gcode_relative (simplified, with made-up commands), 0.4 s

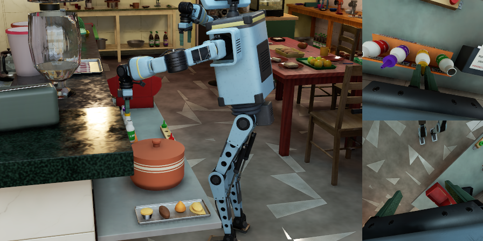R 386 -192 417, 0 1 -100, 0 100 1, 110. L 413 513 179, 1 1 -100, -58 82 0, 11. Base. Camera -724 2491 917, 37 -87 -33, -92 -39 0

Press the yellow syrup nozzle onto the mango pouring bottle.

T2 G91 G1 X1.0 Y-0.3 Z21.5 A0.1 B0.2 C0.1 S0.0
